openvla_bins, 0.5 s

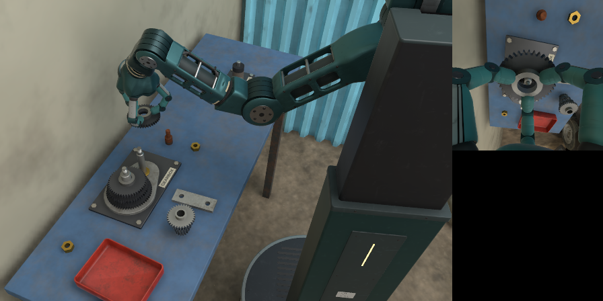R -207 -87 1058, -3 67 74, 76 50 -42, 34, tips 0 -26 136, 22 13 136, -21 12 136. Base. Camera 897, 3 -68 -74

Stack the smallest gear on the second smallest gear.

105 175 61 128 105 102 34 128 128 128 128 128 128 128 128 128 128 128 128
